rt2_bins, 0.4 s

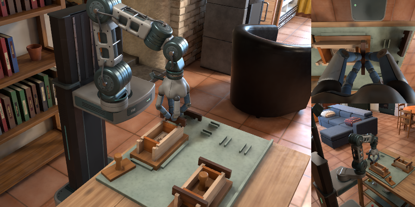R 412 -74 124, 1 1 -100, 71 70 1, 15, tips 0 -17 155, 17 0 156, 0 17 156, -17 0 155. Base. Camera 950 -983 803, -48 71 -51, 82 57 2

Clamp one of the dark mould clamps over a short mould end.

0 128 128 121 128 128 128 254 128 128 128 128 128 128 128 128 128 128 128 128 128 128 128
